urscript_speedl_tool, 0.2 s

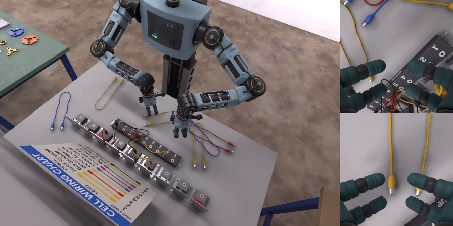R -48 872 576, 12 99 -8, 25 -11 -96, 26, tips 19 -21 109, 19 21 109, -19 20 109, -19 -21 109. L 87 778 417, -7 100 6, 8 6 -99, 25, tips 19 21 109, 19 -20 109, -19 -20 109, -19 20 109. Base. Camera 930, 5 84 54, 100 -6 0

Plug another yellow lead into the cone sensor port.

speedl(in_tool([-0.004, -0.004, 0.044, 0.21, -0.16, 0.00]), a=5) # right
rq_move(196) # right
set_thumb([0.000, 0.000, 0.000]) # right
set_index([0.000, 0.000, 0.000]) # right
set_middle([0.000, 0.000, 0.000]) # right
set_ring([0.000, 0.000, 0.000]) # right
speedl(in_tool([0.049, 0.000, -0.005, -0.15, 0.10, 0.24]), a=5) # left
rq_move(198) # left
set_thumb([0.000, 0.000, 0.000]) # left
set_index([0.000, 0.000, 0.000]) # left
set_middle([0.000, 0.000, 0.000]) # left
set_ring([0.000, 0.000, 0.000]) # left
set_base([0.000, 0.000, 0.00])
